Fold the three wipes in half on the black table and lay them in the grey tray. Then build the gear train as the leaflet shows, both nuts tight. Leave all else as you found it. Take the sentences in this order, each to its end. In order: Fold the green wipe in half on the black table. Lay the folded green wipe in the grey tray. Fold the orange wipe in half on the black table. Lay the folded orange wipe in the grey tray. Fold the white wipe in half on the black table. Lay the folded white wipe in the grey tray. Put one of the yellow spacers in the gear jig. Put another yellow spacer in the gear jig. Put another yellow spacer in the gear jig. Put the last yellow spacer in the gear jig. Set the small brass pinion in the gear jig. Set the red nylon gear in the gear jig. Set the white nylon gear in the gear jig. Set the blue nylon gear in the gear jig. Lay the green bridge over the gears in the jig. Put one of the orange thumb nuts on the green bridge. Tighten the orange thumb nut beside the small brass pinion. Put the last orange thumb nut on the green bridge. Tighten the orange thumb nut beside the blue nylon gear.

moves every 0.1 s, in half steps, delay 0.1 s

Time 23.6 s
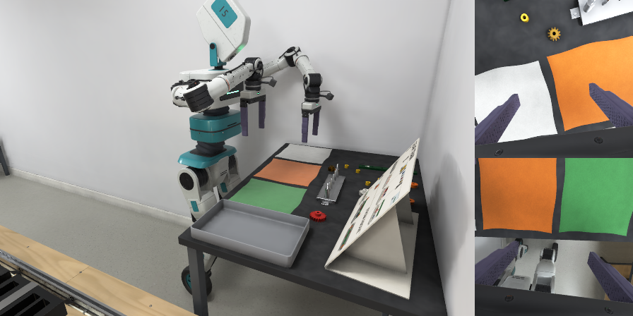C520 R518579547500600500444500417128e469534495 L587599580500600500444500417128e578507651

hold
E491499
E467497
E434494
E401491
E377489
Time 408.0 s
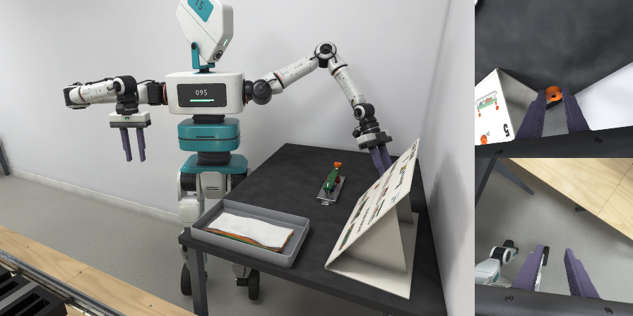C520 R407589498499600500400499509040e345536537 L639613495525584451589499545029e596505574

L453486520500476500500
L448488521500472500500e430434393
L448490521498468501500
L451492521501468502500
L456494518501470502500e445476443
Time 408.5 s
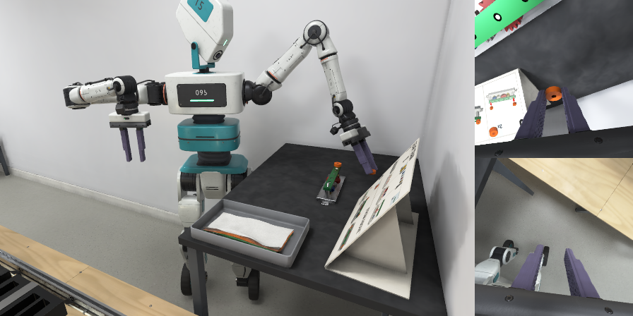C520 R407590498499600500400499509040e345536537 L627609500536583458576500565029e579485548

L464496512501476502500e473484488
L469496508500480503500e497490520
L467496502500480503500e503492528
L463498498501478502500e504496519
L459500496502476503500e502498509
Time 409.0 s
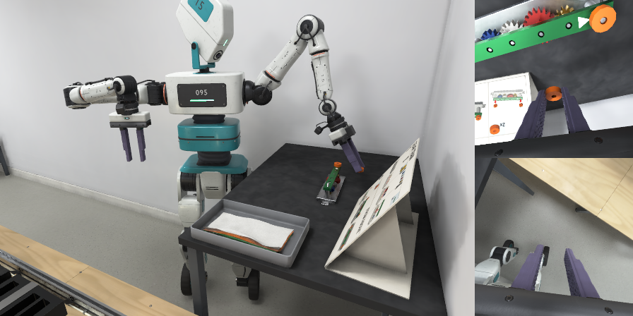C520 R407589498499600500400499509040e345536537 L617608503543584467560501580029e572480544

L454500492501474502500e496500495
L449498488501472502500e492502483
L445498483500472500500e499506478
L444500479500472500500e512516479
L447500479499476498500e525526486
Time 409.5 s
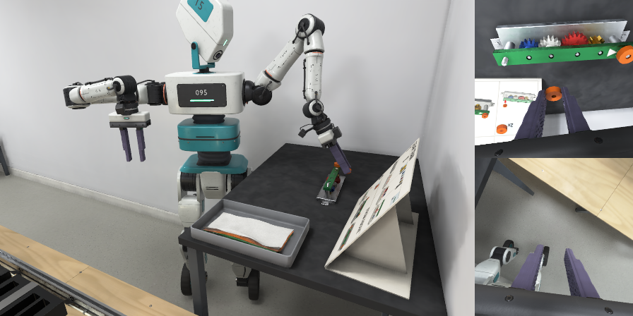C520 R407589498499600500400499509040e345536537 L604607500549585480538500592029e571480542

L449500478499480498500e533534488
L449500475499482498500e533538480
L451502474500484500500e527540472
L451506471500488500500e526544468
L454506469500490500500e526548468
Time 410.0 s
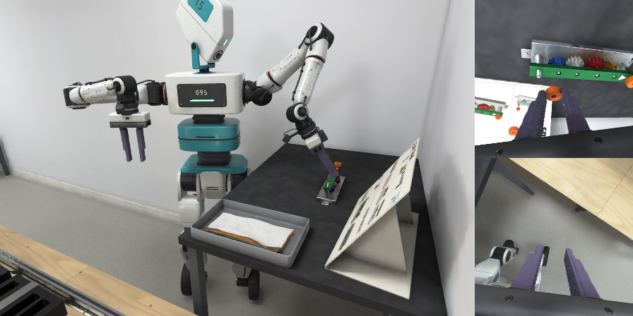C520 R407589498499600500400499509040e345536537 L588607493554584490518500598029e578489536

L470504480e517534480
L488502491498498501500
hold
hold
L500506500
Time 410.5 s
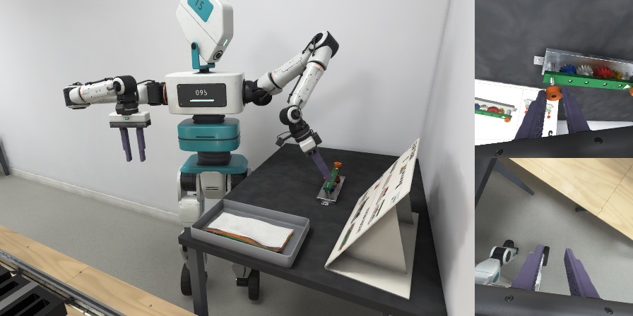C520 R407589498499600500400499509040e345536537 L583608489554584492515500599029e582496532

L502510499
L502512499
L502512499
L500510500
L500508500
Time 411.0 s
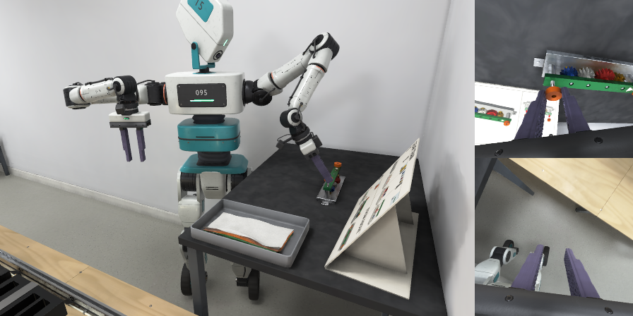C520 R407589498499600500400499509040e345536537 L583611489554584492515500599029e582498530

L500508500
L500508500
hold
hold
hold
L500504500
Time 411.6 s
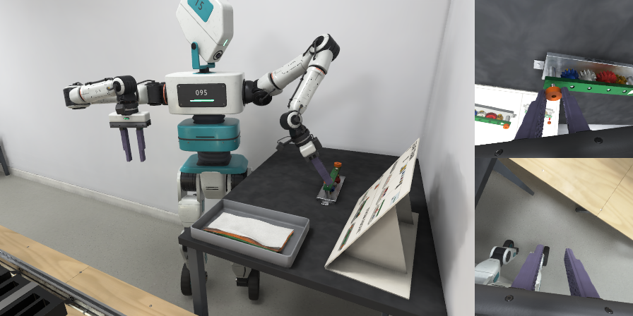C520 R407589498499600500400499509040e345536537 L583612489554584492515500599029e582499529

L500508500
L500508500
L500506500
hold
hold
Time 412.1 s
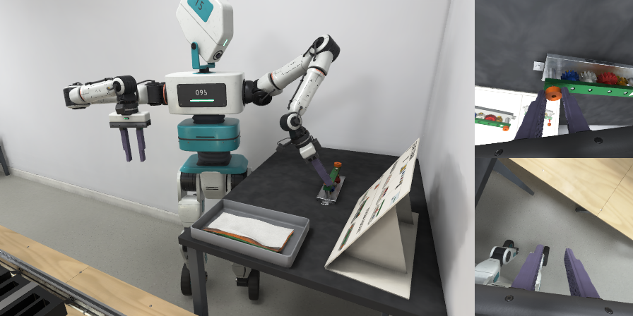C520 R407589498499600500400499509040e345536537 L583614489554584492515500599029e582500528

hold
L500502500500500500515
L500500500
hold
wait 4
L500500500498494511500
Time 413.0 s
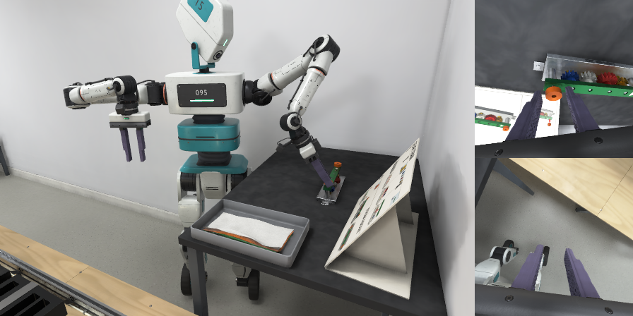C520 R407589498499600500400499509040e345536537 L583614489554584492515500599044e582500528

L498500501497488522500
L498500501498486527500
L500502500498486527500
L499502498496486525500
L497500500498486524500
